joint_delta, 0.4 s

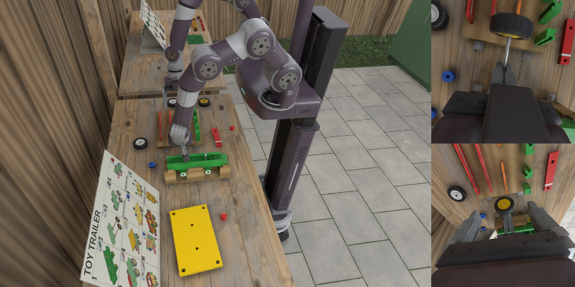R joints -16 31 25 103 35 20 -107, 410 -42 962, 0 21 -98, -100 0 0, 94. L joints 3 41 60 66 68 34 -157, 412 90 836, 0 -52 -86, -100 0 0, 7. Torso joints 806. Base. Camera 416 982 1693, -13 -71 -69, -99 15 3

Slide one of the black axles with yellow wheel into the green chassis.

L513501500500490503496493 B500500500
